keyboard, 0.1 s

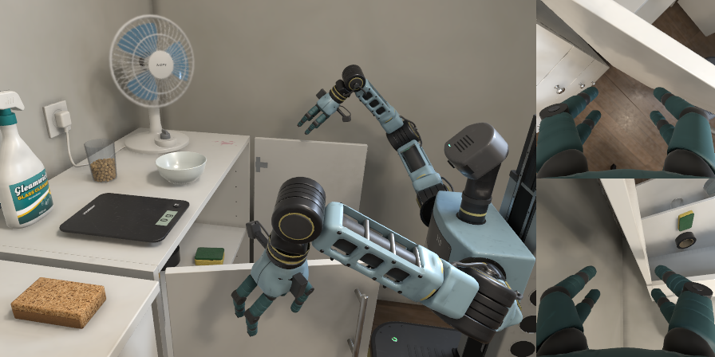R 154 366 1304, -57 78 27, -45 -2 -90, 76, tips 19 -46 131, 19 46 131, -19 45 131, -19 -45 131. L 12 452 488, -16 96 22, 81 0 59, 72, tips 19 44 131, 19 -44 131, -19 -44 131, -19 44 131. Camera 1280, 1 41 91, 100 -2 0

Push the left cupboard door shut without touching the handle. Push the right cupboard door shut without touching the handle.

R> d3 f11 w18 e1 l1 x1
